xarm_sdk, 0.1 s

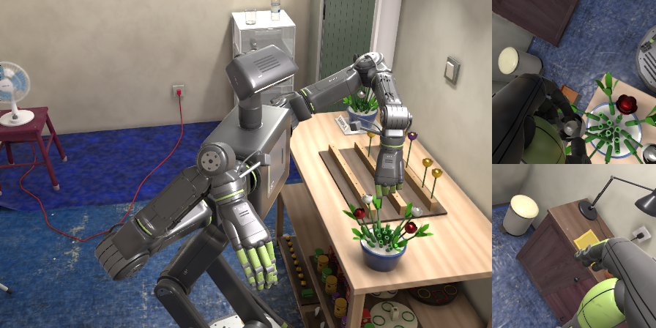R 200 -461 433, -1 -1 -100, 82 -57 0, 96, tips 15 -12 123, 21 106 124, 4 106 125, -13 107 122, -28 104 102. L 389 85 298, 3 40 -92, -6 92 40, 16, tips 17 -24 106, 18 -66 108, 6 -43 71, -10 -40 64, -22 -40 58. Base. Camera 472 -1177 1149, -31 79 -53, 93 36 -2
right.set_servo_cartesian([200.4, -461.1, 433.2, -179.8, 0.5, 55.5])
right.set_gripper_position(850)
right.move_thumb(15.0, -12.0, 123.1)
right.move_index(21.1, 105.7, 124.2)
right.move_middle(4.0, 106.3, 125.3)
right.move_ring(-12.5, 106.7, 121.6)
right.move_little(-28.1, 104.4, 102.2)
left.set_servo_cartesian([389.4, 85.3, 297.7, 156.6, 3.1, -177.3])
left.set_gripper_position(138)
left.move_thumb(17.3, -24.3, 106.5)
left.move_index(17.6, -66.3, 107.6)
left.move_middle(6.5, -43.5, 71.4)
left.move_ring(-9.7, -40.2, 63.7)
left.move_little(-21.7, -39.8, 57.8)
base.move(0.0, 0.0, 0.0)

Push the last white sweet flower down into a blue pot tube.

right.set_servo_cartesian([200.4, -461.1, 433.0, -179.8, 0.4, 55.6])
right.move_thumb(14.9, -12.0, 123.1)
left.set_servo_cartesian([397.4, 36.3, 282.2, 154.5, 3.5, -177.6])
left.set_gripper_position(131)
left.move_thumb(16.8, -25.0, 106.3)
left.move_index(17.7, -65.4, 107.3)
left.move_middle(6.5, -43.5, 70.6)
left.move_ring(-9.7, -40.6, 63.2)
left.move_little(-21.5, -39.8, 57.9)
